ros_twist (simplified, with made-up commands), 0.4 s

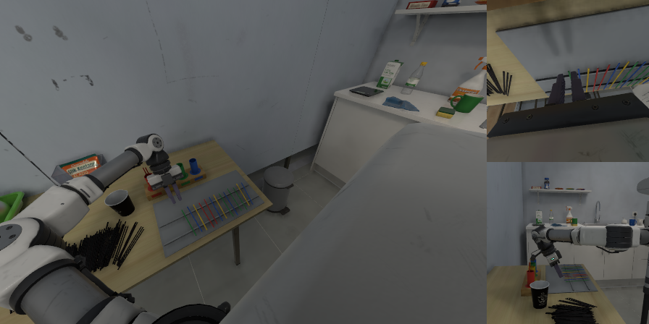R 701 -116 57, -43 2 -90, -6 -100 0, 13. Base. Camera 234 -56 570, 58 -50 -64, -66 -75 0

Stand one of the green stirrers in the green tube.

twist: {linear: {x: -0.004, y: -0.001, z: -0.007}, angular: {x: 0.00, y: 0.00, z: 0.00}}
gripper: {position: 0.013}
cmd_vel: {linear: {x: 0.000, y: 0.000}, angular: {z: 0.000}}
